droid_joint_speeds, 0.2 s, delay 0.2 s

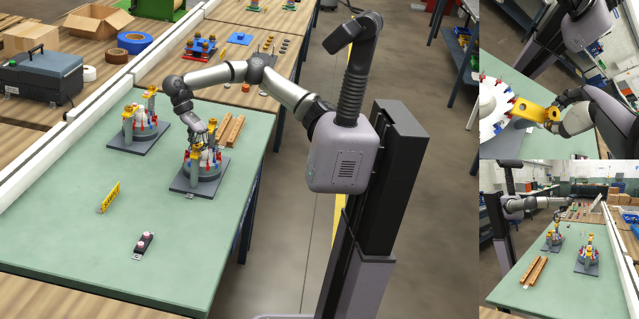R joints 113 46 66 81 -39 -98 -109, 453 -161 174, 0 0 -100, -78 63 0, 23, tips 13 20 104, 20 56 105, 5 56 105, -9 36 47. Torso joints 774. Base. Camera 536 1289 1000, -13 -85 -51, -99 9 11

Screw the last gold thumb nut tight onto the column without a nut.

[0.40, 0.64, -0.30, 0.74, -0.14, 1.15, 1.56, 0.92, 0.000, 0.009, -0.005, 0.000, -0.006, -0.003, 0.000, 0.000, 0.000, 0.000, 0.005, -0.002, 0.000, 0.000, 0.000, 0.00]
